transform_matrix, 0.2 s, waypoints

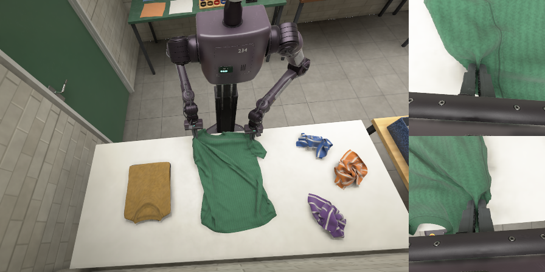R 226 -231 918, 35 -1 -94, -1 -100 0, 5. L 237 138 836, 20 0 -98, -1 -100 0, 4. Base. Camera 790 -112 2014, -45 -5 -89, 6 99 -9
right matrix: 0.935 -0.012 0.353 0.226 -0.010 -1.000 -0.007 -0.231 0.353 0.003 -0.935 0.918; gripper: 0.005
left matrix: 0.979 -0.007 0.204 0.237 -0.007 -1.000 -0.001 0.138 0.204 -0.001 -0.979 0.836; gripper: 0.004
base: 0.000 0.000 0.000

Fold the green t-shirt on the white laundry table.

right matrix: 0.891 -0.014 0.453 0.232 -0.010 -1.000 -0.011 -0.259 0.453 0.005 -0.891 0.969; gripper: 0.003
left matrix: 0.984 -0.009 0.179 0.235 -0.009 -1.000 -0.002 0.093 0.180 0.001 -0.984 0.840; gripper: 0.002
